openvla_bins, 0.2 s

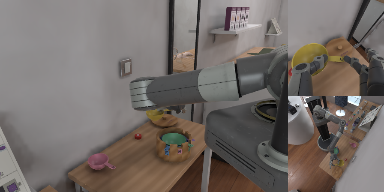R 138 76 1320, -20 36 91, 95 -15 27, 48, tips 0 -37 176, 30 97 176, 0 34 178, -30 95 176. Base. Camera 678, -2 -94 -35

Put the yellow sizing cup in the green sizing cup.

139 118 96 128 111 121 56 128 128 128 128 128 128 128 128 128 128 128 128 128 128 128
